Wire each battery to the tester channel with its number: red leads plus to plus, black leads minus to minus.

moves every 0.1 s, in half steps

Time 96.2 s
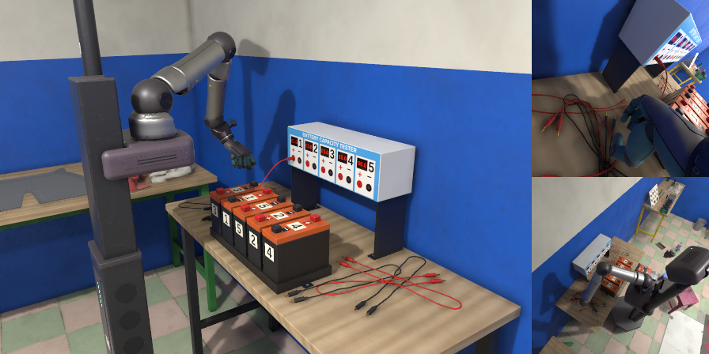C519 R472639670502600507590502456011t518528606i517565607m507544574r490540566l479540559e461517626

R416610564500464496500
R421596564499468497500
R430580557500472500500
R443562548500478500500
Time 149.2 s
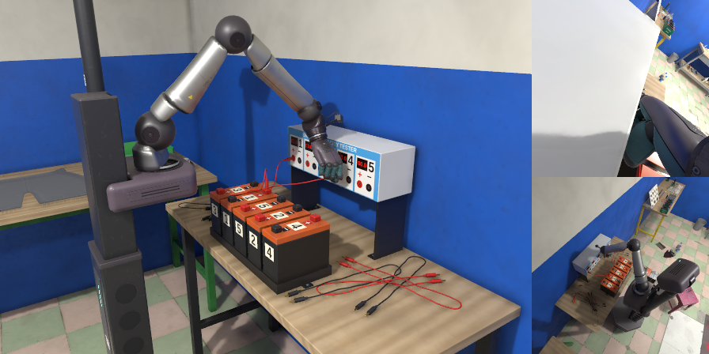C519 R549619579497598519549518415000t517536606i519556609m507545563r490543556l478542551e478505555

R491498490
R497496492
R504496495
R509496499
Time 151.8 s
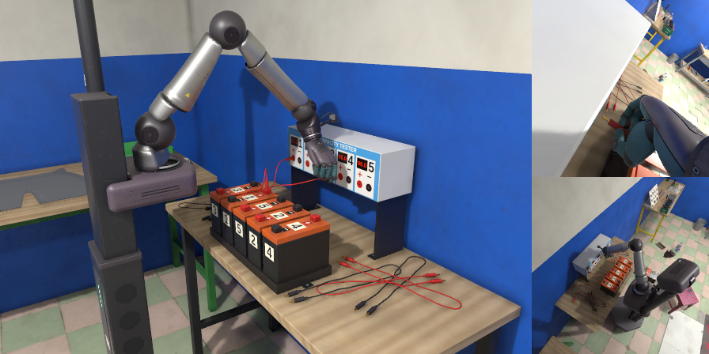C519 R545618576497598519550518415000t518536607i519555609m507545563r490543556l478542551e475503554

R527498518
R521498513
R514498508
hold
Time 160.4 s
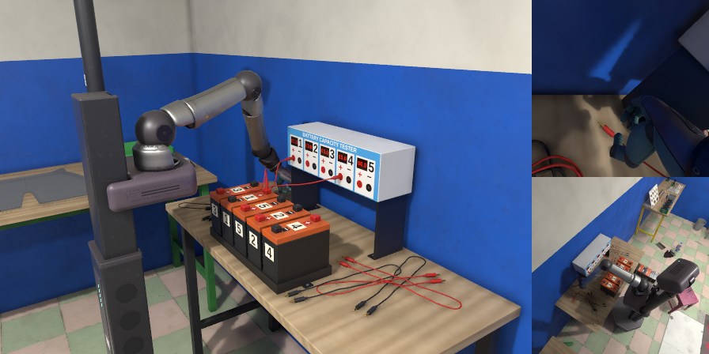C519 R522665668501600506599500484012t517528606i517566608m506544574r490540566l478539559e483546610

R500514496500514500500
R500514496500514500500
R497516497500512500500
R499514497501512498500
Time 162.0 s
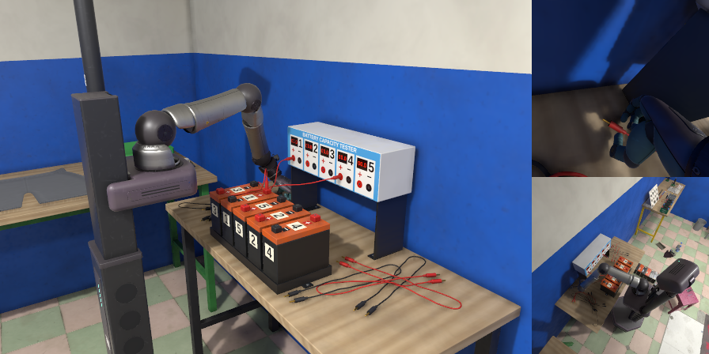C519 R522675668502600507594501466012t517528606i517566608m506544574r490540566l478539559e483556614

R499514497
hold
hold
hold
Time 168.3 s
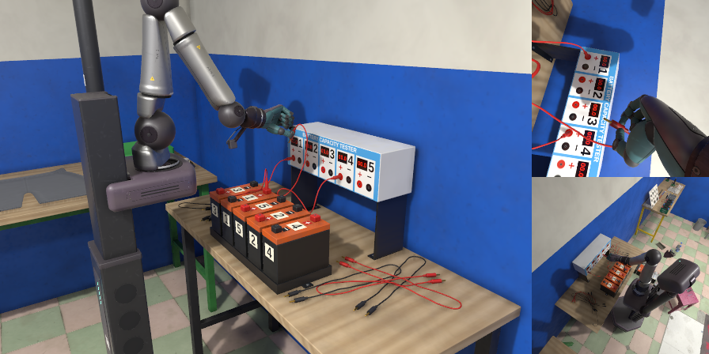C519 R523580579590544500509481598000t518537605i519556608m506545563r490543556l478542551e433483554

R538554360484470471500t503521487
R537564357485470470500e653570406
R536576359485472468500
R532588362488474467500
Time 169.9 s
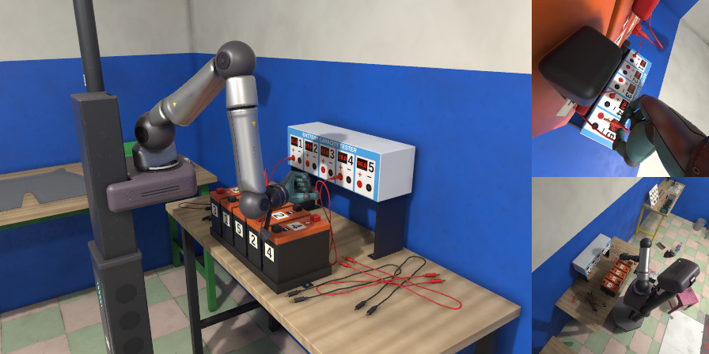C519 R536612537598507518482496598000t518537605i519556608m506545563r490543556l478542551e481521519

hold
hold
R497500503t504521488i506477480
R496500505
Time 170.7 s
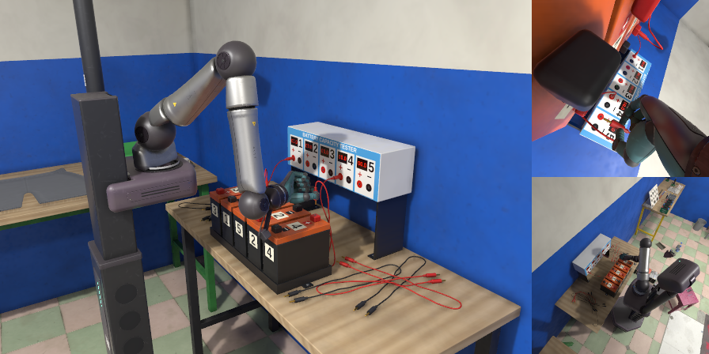C519 R535612537598507519482496598000t518537605i519556608m506545562r490543556l478542551e481521519

hold
R496510498
R496522498503500499500
R497534497504500500500
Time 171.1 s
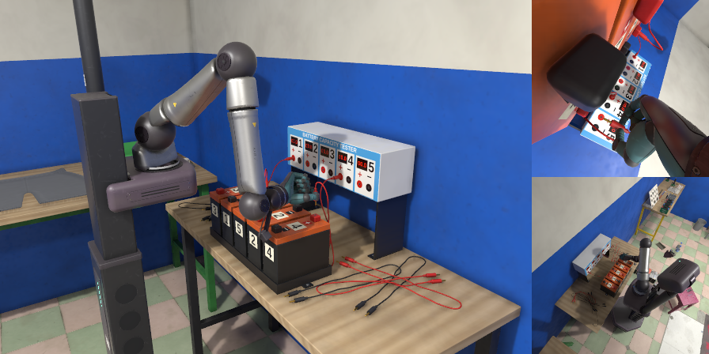C519 R535613537598507519481496598000t518537605i519556608m506545562r490543556l478542551e482522519

R499536497506500500500
R499534497
R497528501
R497520501
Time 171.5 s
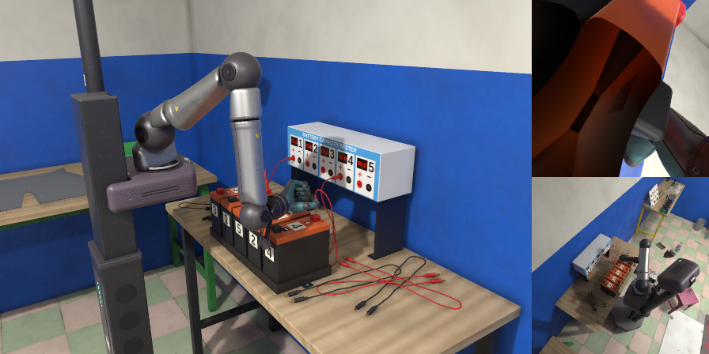C519 R535619536598507519481493598000t518537605i519556608m506545562r490543556l478542551e484528516

R497510501
hold
hold
hold
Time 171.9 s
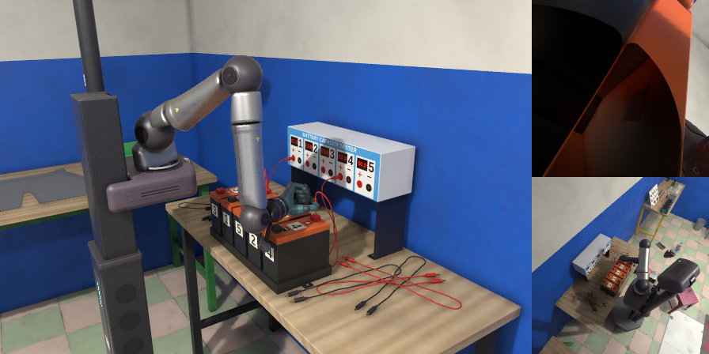C519 R535620536598507519481493598000t518537605i519556608m506545562r490543556l478542551e485529516

hold
R497508501502500501500
R498516499504502500500
R498524499509502499500
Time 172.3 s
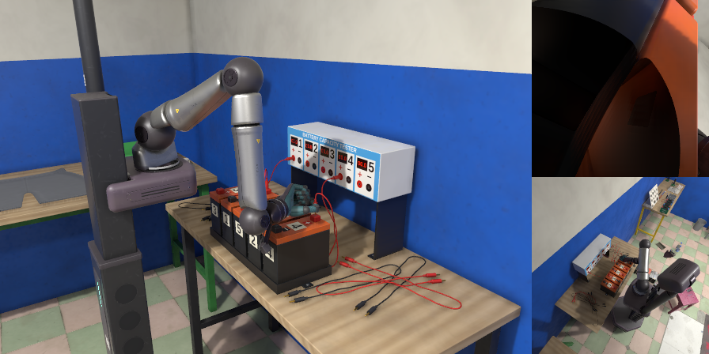C519 R535621536598507519481492598000t517537605i519556608m506545562r490543556l478542551e485530515

R498528499513502499500
R498530499513502501500
R498528499511500500500
hold
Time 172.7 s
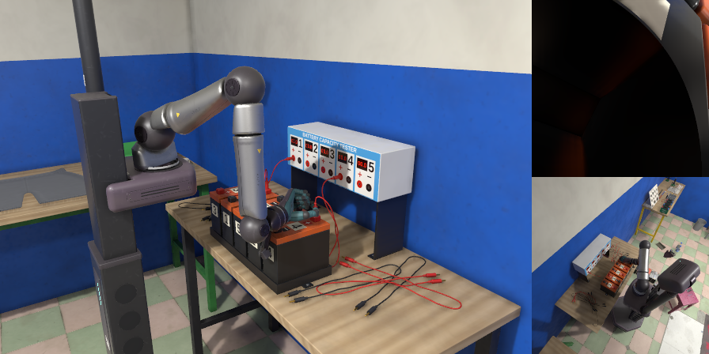C519 R535625536598505519482485597000t515537605i519556608m506545562r490543556l478542551e487535513

hold
Rt506522485i505478483
hold
hold
hold
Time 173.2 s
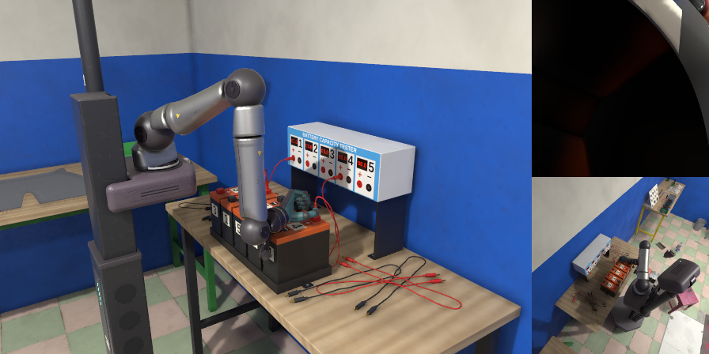C519 R535625536598505519482484597000t514537605i519556608m506545562r490543556l478542551e487537512

R496504500t506517490i504482488
R495498502t502506497i501493497
R488496502t500499500i500501500
R483494499t500496501i500503499
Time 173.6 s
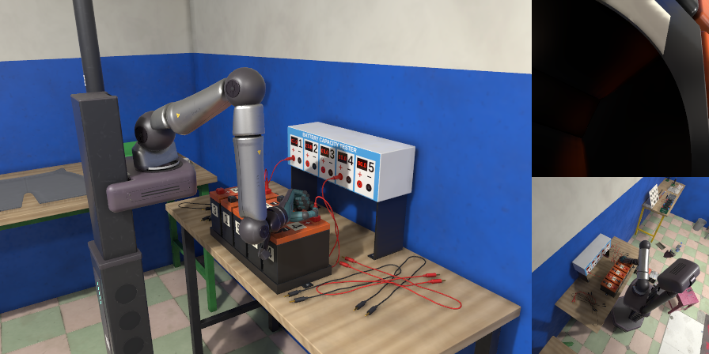C519 R535625536598506519482485597000t513536606i518557609m506545562r490543556l478542551e487536512

R469492496t500496500i500504499
R459486494t500497500e485490485
R456484492t502500499i500503500m500499504r500499502l500499501e478486480
R459482494t503500500m500498507r500498506l500498505e473486476
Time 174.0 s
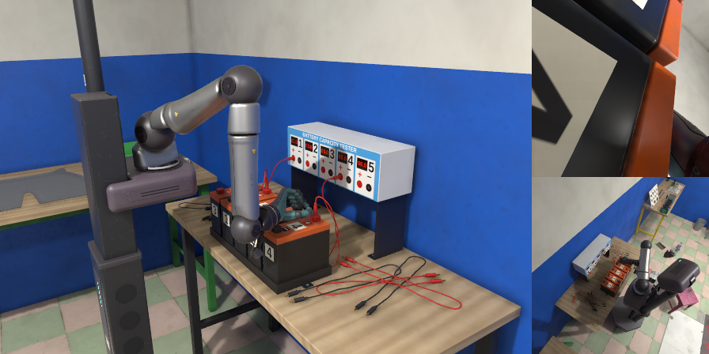C519 R530623535598506519482485597005t513532606i518561608m506544563r490542556l478541551e485535511

Rt503500500m500499509r500499504l500499504
R483492499t502499501r500498504l501498504
Ri499500500m500501504r500499505l501499504
Rm500500503l501499504
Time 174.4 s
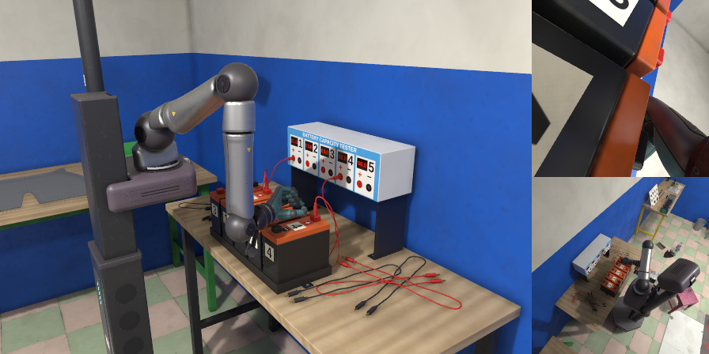C519 R527622535598506519482485597006t517532606i518562608m506544572r490540563l479539557e482533509

Rt501500500m500500502r500501503
Rr500500502
R498496499t501498500i500501500l500500501
R494486498498500504500
R489470495497500507500i500501500
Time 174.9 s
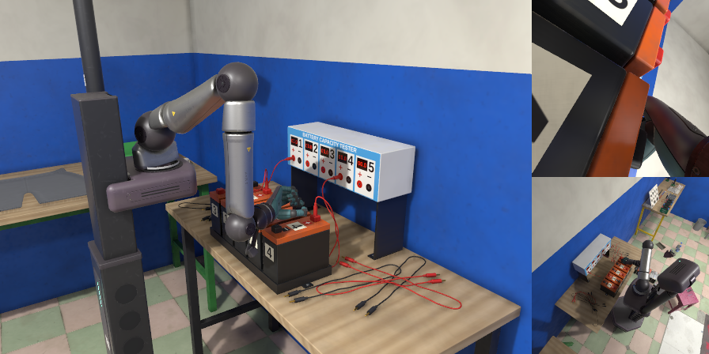C519 R527622535598506519482485597007t518531606i518563608m506543574r490540566l479539559e482532509

R490444504493500517500
R494420519490504524500
R498404545486512533500
R499398569484524537500
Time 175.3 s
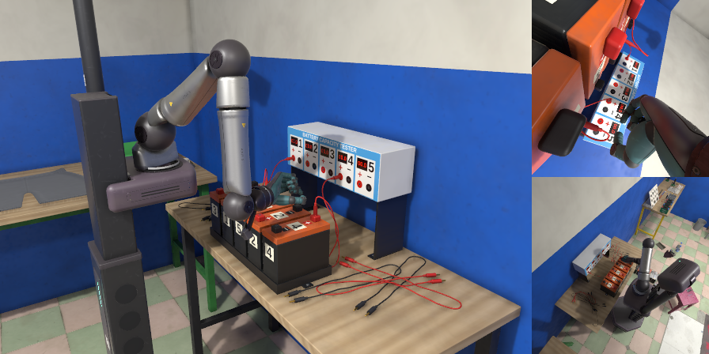C519 R526612536597518517485488598008t518530606i518563608m506543574r490540566l479539560e477517518

R494404591485534539500
R486414605487540540500
R477430612490542539500
R468444612493542538500
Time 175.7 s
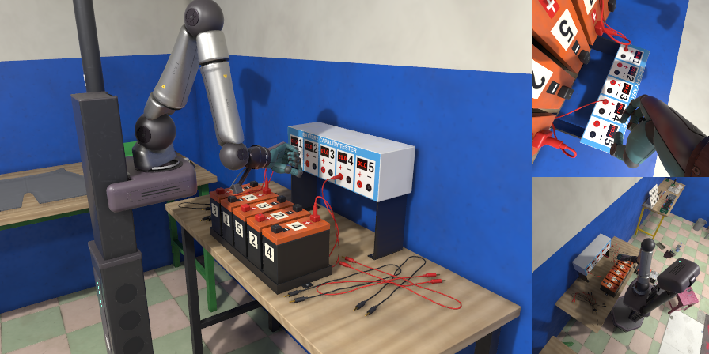C519 R526600548593536499503494600008t518530606i518563608m506543574r490540566l479539560e458493541

R462460610495542537500
R458472604499540534500
R455482596502536531500
R455490585504532528500
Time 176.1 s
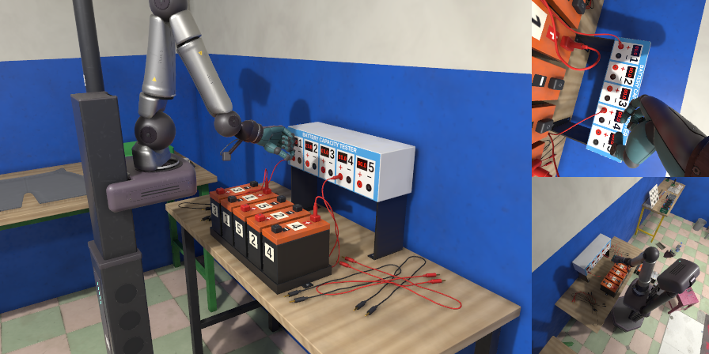C519 R519594566581554476528500596008t518530606i518563608m506543574r490540566l479539560e434484555

R459496576503528523500
R463500567504526521500
R466504560505522519500
R467504553506520518500
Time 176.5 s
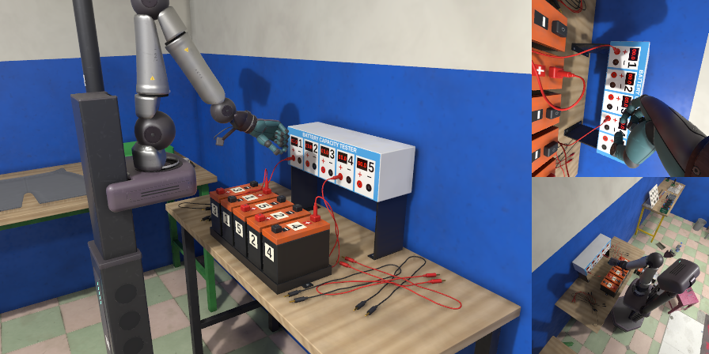C519 R513594577570563466542503591008t518530606i518563608m506543574r490540566l479539560e423482557

R469504548505518515500
R470504546505518513500
R471506544506516511500
R471506542506518511500
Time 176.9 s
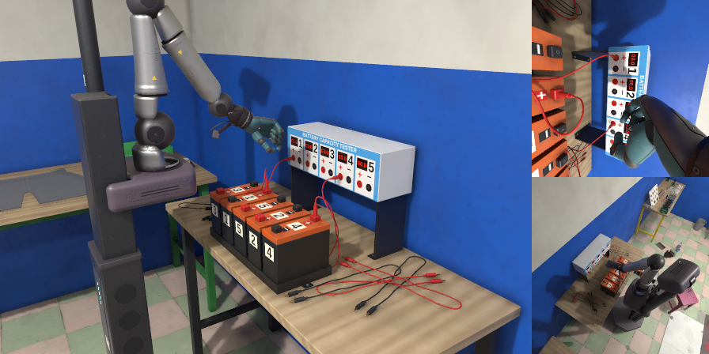C519 R508595585561569462550504587008t518530606i518563608m506543574r490540566l479539560e421482557

R471508544506518511500
R467510547507520514500
R460514553509522515500
R454516559511524515500
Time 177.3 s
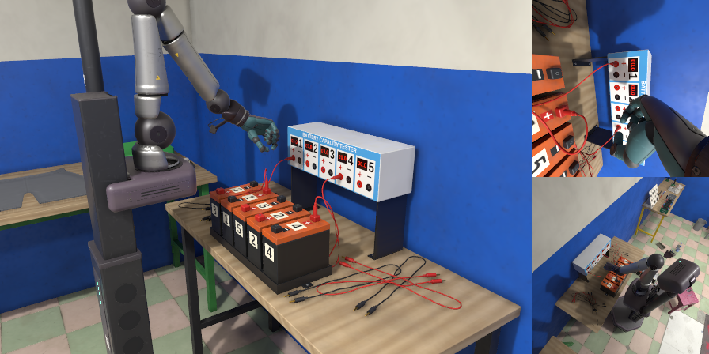C519 R503596591554573459557504582008t518530606i518563608m506543574r490540566l479539560e422482557

R445522568513528516500
R432528578514532519500
R421534588517538520500
R408542594519542521500
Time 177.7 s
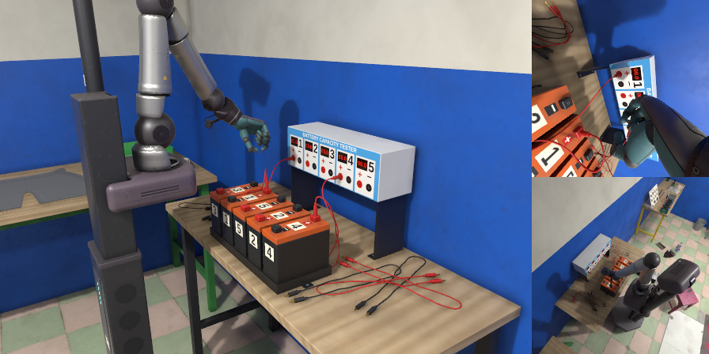C519 R493600604539581457570504572008t518530606i518563608m506543574r490540566l479539560e427483562

R400548597522544520500
R395552599523544518500
R394554596523544516500
R391556593524542515500
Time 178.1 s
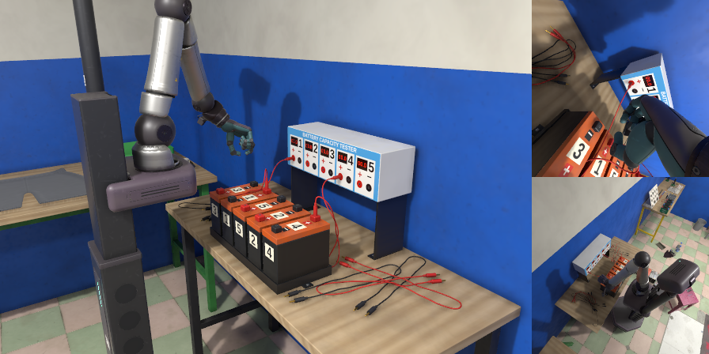C519 R476608619521589460584505554008t518530606i518563608m506543574r490540566l479539560e437486574

R391558588525542513500
R389560583526542511500
R389562579526540506500
R387564576526540505500
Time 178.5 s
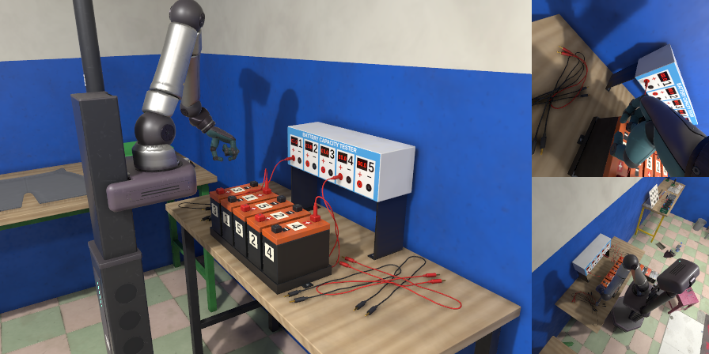C519 R459618633507595469594504535008t518530606i518563608m506543574r490540566l479539560e443493590

R386566574526540505500
R385568573527540503500
R382570568525540502500
R381572567526540500500
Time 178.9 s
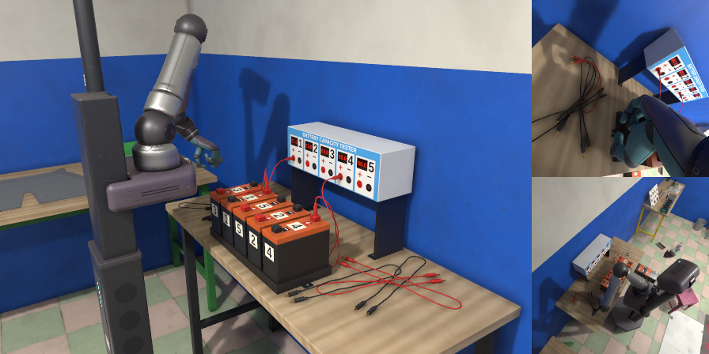C519 R440629645500598482599503514008t518530606i518563608m506543574r490540566l479539560e441503608

R378576563525540498500
R377580561525540498500
R376584556526540496500
R378588553526538496500
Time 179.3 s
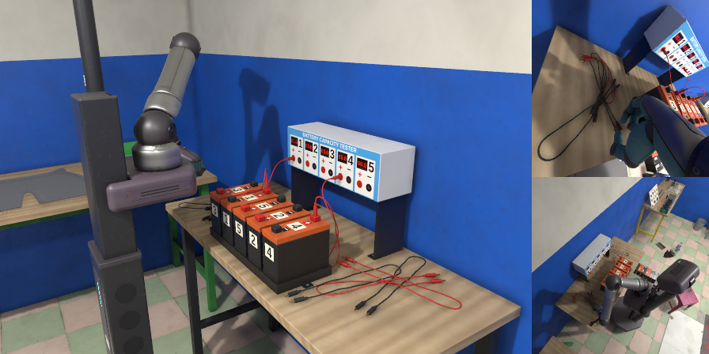C519 R424639655499600493600501496008t518530606i518563608m506543574r490540566l479539560e432517624

R386592543522532494500
R398592535518526494500
R424584525
R448570515
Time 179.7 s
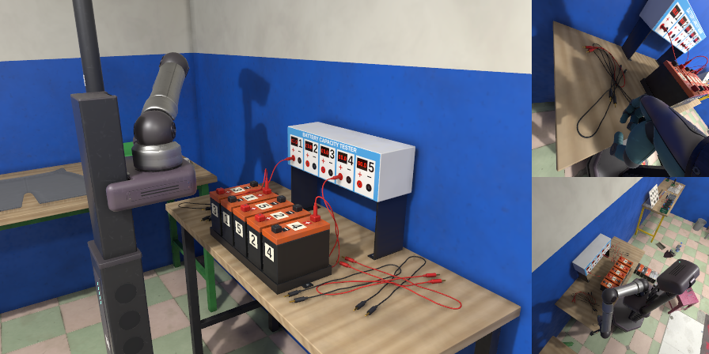C519 R405655663502600505597499478008t518530606i518563608m506543574r490540566l479539560e419532635

R472548505
R487528501502502501500
hold
hold
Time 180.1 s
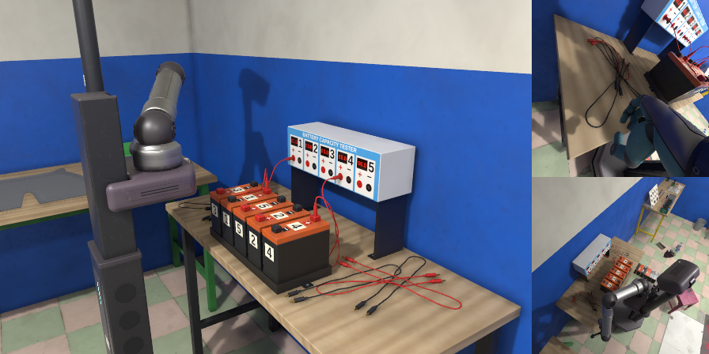C519 R402661664502600506597499476008t518530606i518563608m506543574r490540566l479539560e416538638

hold
R501500498
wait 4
R502498496
R502498494
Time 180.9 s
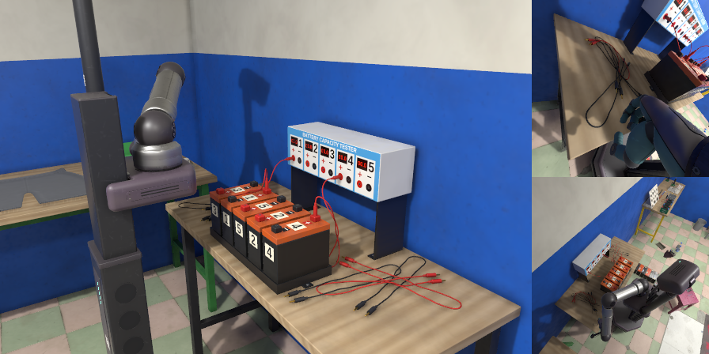C519 R402662664502600506597500476008t518530606i518563608m506543574r490540566l479539560e416539638

hold
hold
hold
hold
R505518515t499496500i499504500
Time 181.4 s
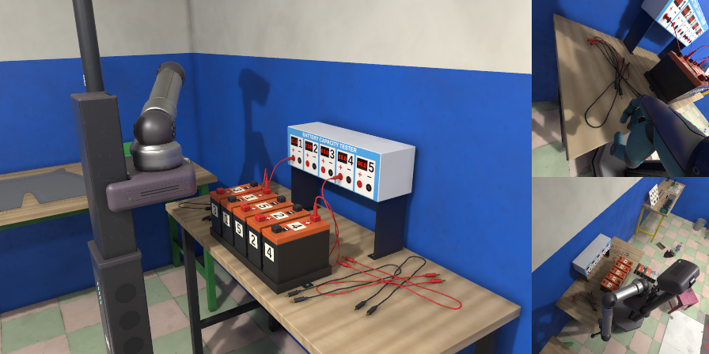C519 R402662663502600506597500476008t518530606i518563608m506543574r490540566l479539560e416538638

R509538534
R514562549
R515576552t500499500
R512574538
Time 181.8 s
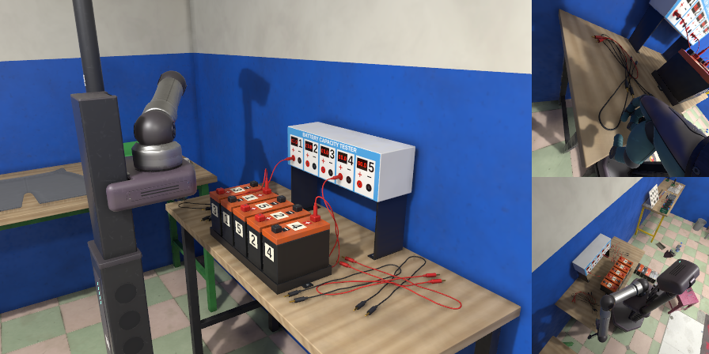C519 R404671671502600506597500476014t517526606i517567608m506543574r490540566l479539560e416546640

R508562523
R505538509
hold
R500506500
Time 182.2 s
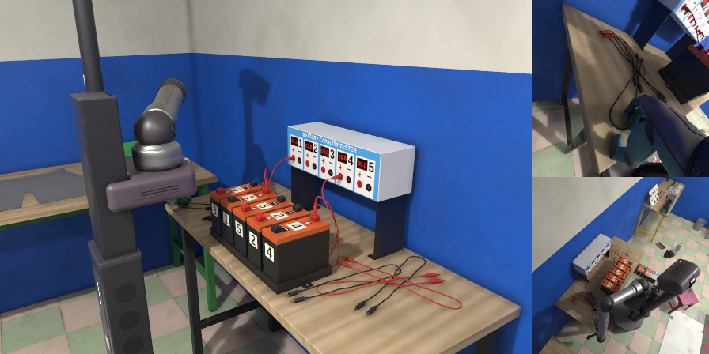C519 R404677673502600506597500476014t517526606i517567607m506543574r490540566l479539560e415553642

hold
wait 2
Rt501504501i500496501
R501502498
hold
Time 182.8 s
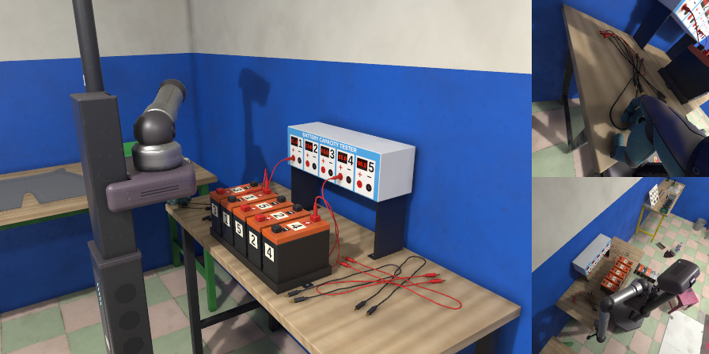C519 R404677673502600507597500476012t516528606i517566607m506543574r490540566l479539560e415554642

R502500496t501503501i500496501
Ri501495500
R500500496t501502500
R500500496t500503500i500495500
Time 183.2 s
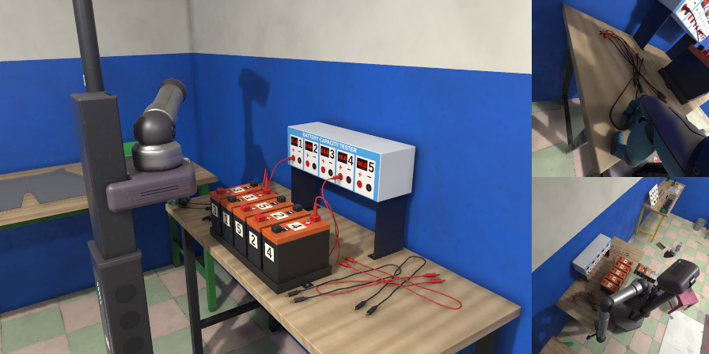C519 R404677673502600506597500476006t517531606i518561608m506543574r490540566l479539560e415553642

R500498496t500503500i500496500
Rt500503500i500496500
Rt500503500i500496500
R499500497t500503500i500496500
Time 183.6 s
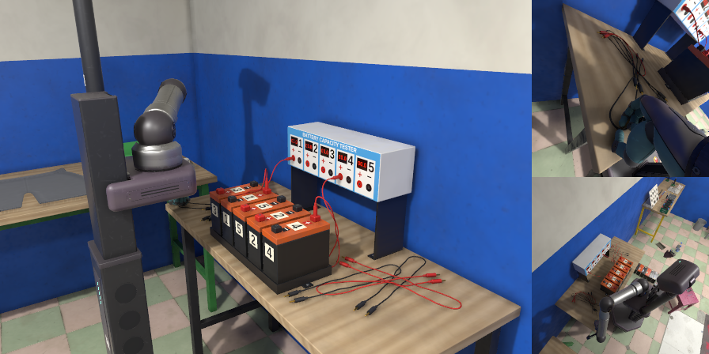C519 R404677673502600506597500476000t517535606i519556607m506543574r490540566l479539560e415553642

Rt500503500i500496500
Rt500501499i500498499
Rt501505497i501495497m500500498r500501498l500501498
Rt501510495i502491495m500500497r500500497l501500497
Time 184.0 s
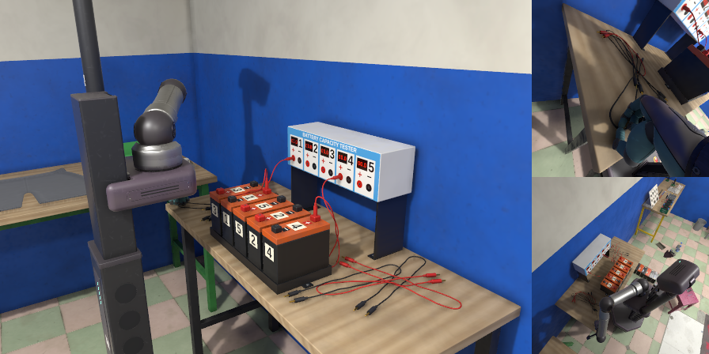C519 R404677673502600506597500476000t518538605i519552607m506543573r490540566l479539559e415554642

R501498498t501510495i502491495m500500497r500500497l501501497
Rt501510495i502491495m500500497r500500497l501501497
R501500498t501511494i502490494m500500497r500500497
Rm500500497r500500497l500500498
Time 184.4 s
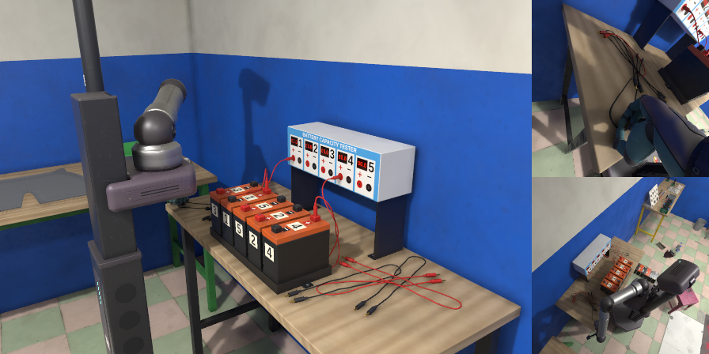C519 R404677673502600506597500476000t518538606i519551607m507543569r490540562l479540555e415553642

Ri502490494m500500497r500500497l500500498
Rm500500497l500500498
Rm500500497r500501497l500501498
Rm500500497l500501498
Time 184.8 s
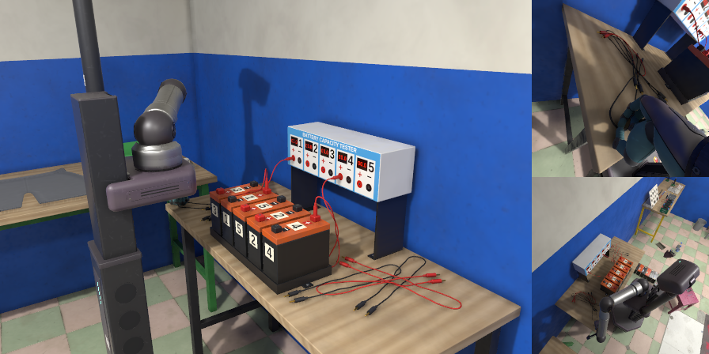C519 R404677673502600506597500476000t518538606i520551607m507543565r491541558l479541553e415554642

Rm500501498
Rm500501498r499501499l500501499
Rm500501499
Rm500501499r499501499
Rr500501499
hold
R501498498r500501499
R501488498
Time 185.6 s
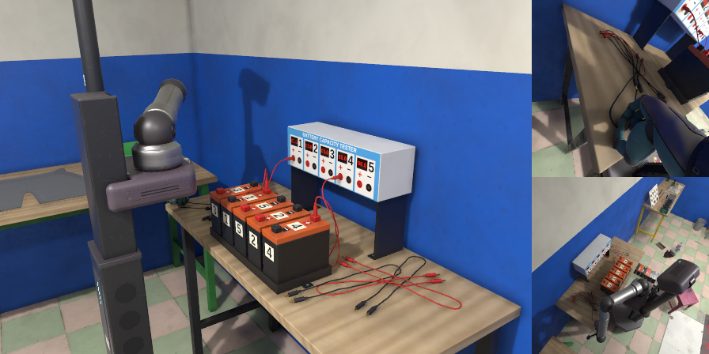C519 R404677673502600506597500476000t518538606i520551607m507545563r490543556l478542551e415554642

R501470498502498501500i502489494
R499436497t501512493
R499404497i502489493
R500374496
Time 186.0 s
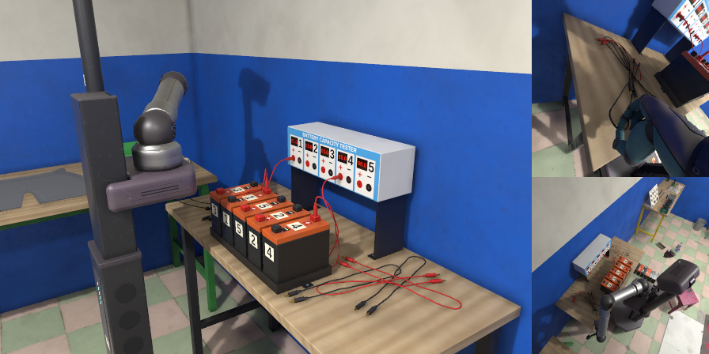C519 R404667673501600507597500477000t518538606i519551608m507545563r490543556l478542551e417547640

R500352496t501513493
R502340496
R503336497e521388446
R511334494
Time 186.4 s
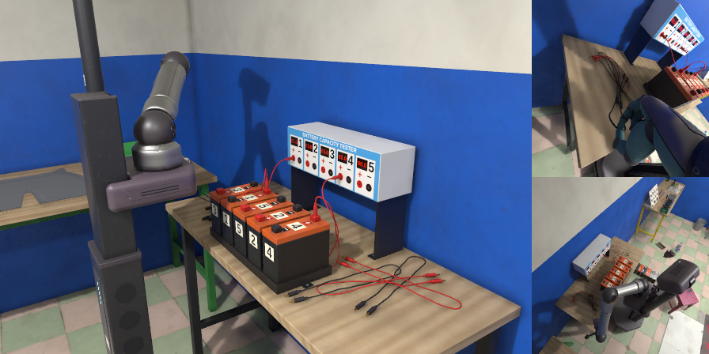C519 R405646673501600507597501477000t518539607i519551608m507545563r490543556l478542551e421530634

R523334492i502488492
R542334487
R559334484
R572334483
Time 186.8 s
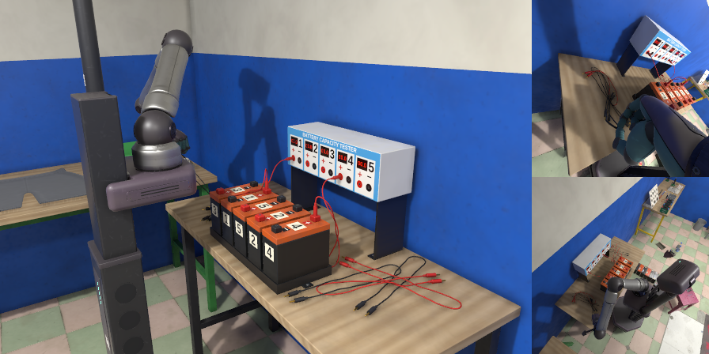C519 R410620672501600507597501477000t518539607i520551608m507545563r490543556l478542551e427512622

R579334482t501513492
R582334480
R580334480
R574334479
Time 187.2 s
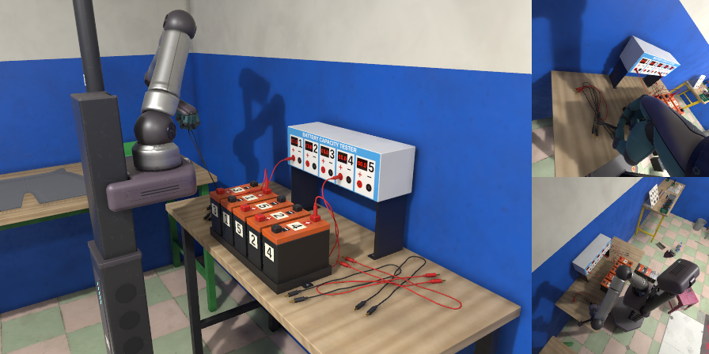C519 R422595670501600507597501477000t518539607i520551608m507545563r490543556l478542551e433498605

R564334482
R553334488e488454410
R543334492499496497500
R541338496498492499500
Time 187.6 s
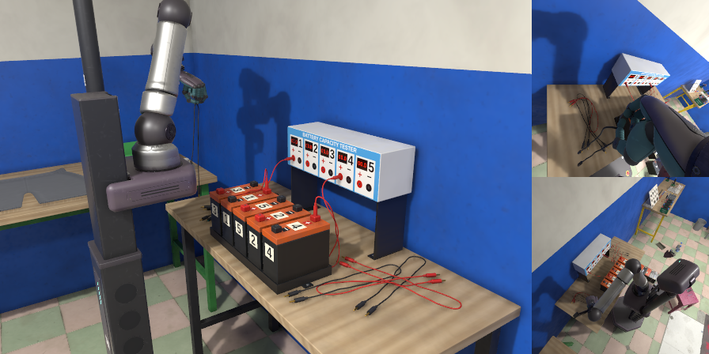C519 R432566668502600507597500478000t518539607i520551608m507545563r490543556l478542551e433490589

R540348497500488500500
R532390496500490500500
R519436495
R508474497
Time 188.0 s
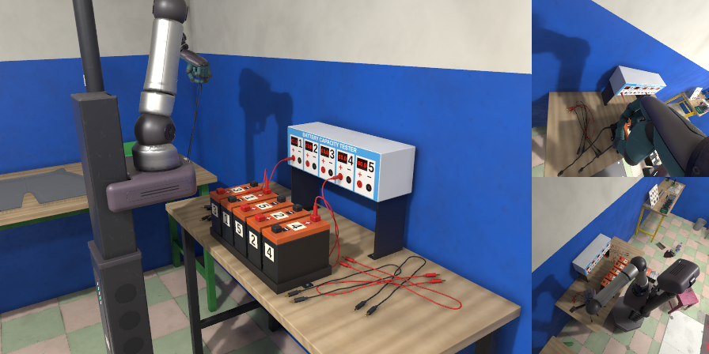C519 R437550668501600507598500483000t518539607i520550608m507545563r490543556l478542551e432487582

hold
hold
hold
hold
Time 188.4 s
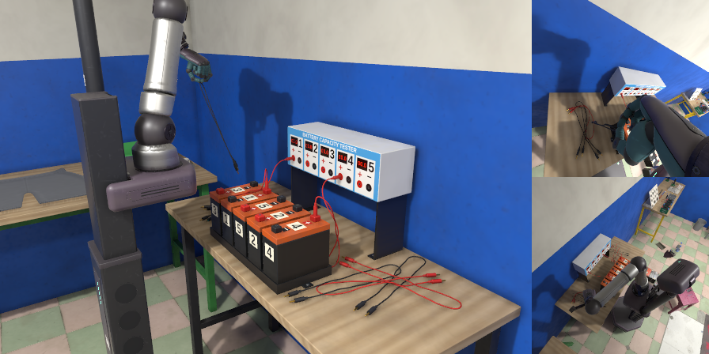C519 R437549668501600507599500483000t518539607i520550608m507545563r490543556l478542551e432487582

hold
hold
R505498498500498500500
R512498498500496500500
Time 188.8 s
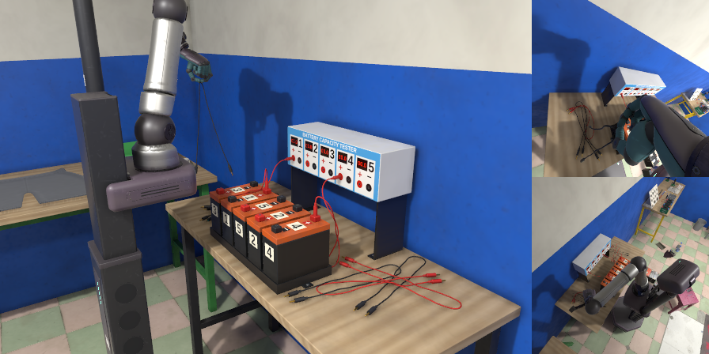C519 R437549668501600507599500483000t518539607i520550608m507545563r490543556l478542551e432487582

R524498499500492500500
R538500499500488500500
R554500501500482500500
R569498501500480500500
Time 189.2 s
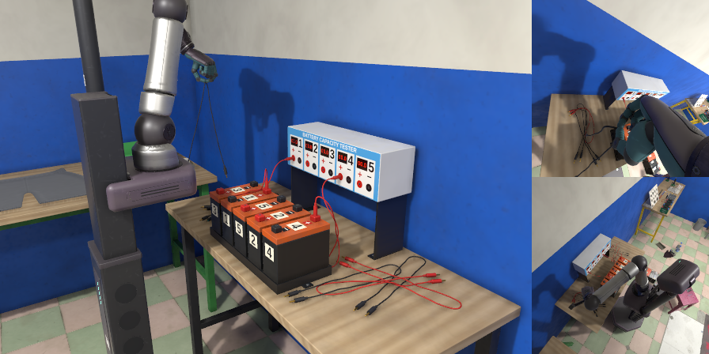C519 R443549669501600506599500490000t518539607i520550608m507545563r490543556l478542551e432487580

R585498504503478499500
R600498505503478499500
R617498506501478498500
R631498508500478500500
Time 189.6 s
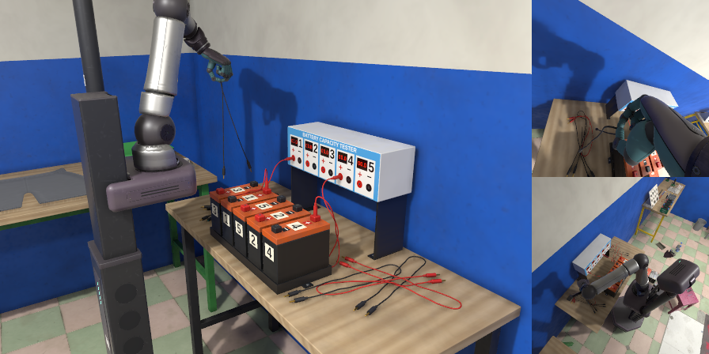C519 R457549670500600507600500500000t518539607i520550608m507545563r490543556l478542551e434486576

R648498508500478500500
R661498509500478500500
R667498510503480499500
R669498511503478499500
